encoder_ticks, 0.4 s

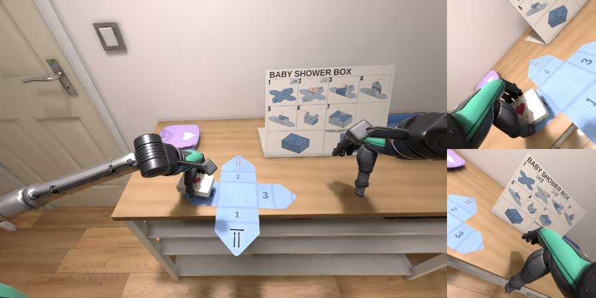R joints 55 53 -37 126 49 -88 43, 502 -176 148, 1 0 -100, 99 15 0, 96, tips 15 -12 123, 21 106 124, 4 106 125, -13 107 122, -28 104 102. L joints 45 64 -47 132 38 -76 58, 464 194 57, -1 -1 -100, -100 3 0, 58, tips 16 -3 124, 21 -75 126, 4 -75 125, -13 -75 121, -28 -74 109. Torso joints 196. Base. Camera 168 22 470, 72 21 -66, 24 -97 -4
2678,2652,1621,3476,2602,1043,2533,96,15,-12,123,21,106,124,4,106,125,-13,107,122,-28,104,102,2562,2777,1519,3549,2481,1178,2703,58,16,-3,124,21,-75,126,4,-75,125,-13,-75,121,-28,-74,109,196,0,0,2048

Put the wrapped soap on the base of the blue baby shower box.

2678,2653,1622,3476,2603,1043,2533,96,15,-12,123,21,106,124,4,106,125,-13,107,122,-28,104,102,2665,2497,1406,3457,2328,953,2828,43,16,-15,124,21,-67,125,4,-74,124,-13,-73,121,-27,-73,109,196,0,0,2048
